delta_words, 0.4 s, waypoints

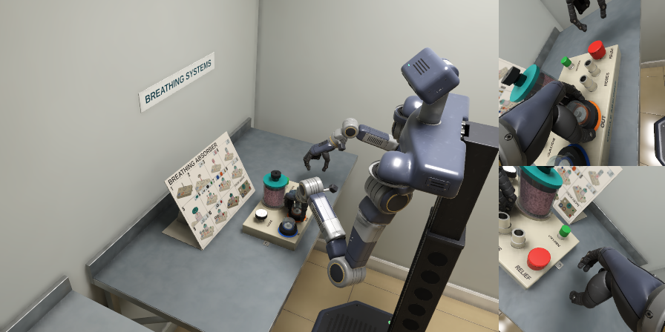R 327 1000 1485, 0 100 -1, -98 0 20, 50, tips 15 14 124, 24 79 125, 7 80 125, -9 40 66, -21 39 59. L 227 1043 1231, 0 100 0, 23 0 -97, 63, tips 16 -7 125, 21 -83 126, 4 -87 126, -13 -81 122, -27 -82 109. Base. Camera 1928, 2 56 83, 100 -3 0

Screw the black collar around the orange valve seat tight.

R right 0 tipaway 0t500500500i500500500m500500500r500500499l500500499 L down 1 near 4 cw 29 close 19t501461492i500521497m501513498r501505499l500501500 B500500500
